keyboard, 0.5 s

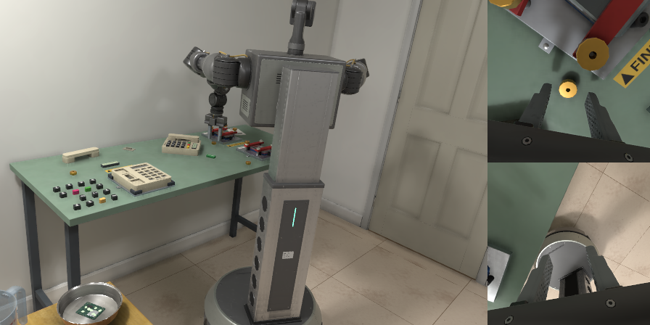R 384 596 2000, 0 100 0, 100 0 -9, 46. L -90 653 2096, 0 100 0, 92 0 -39, 46. Base. Camera 692, 4 35 94, 99 -10 0

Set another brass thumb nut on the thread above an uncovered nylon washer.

L> f19 w1 x29
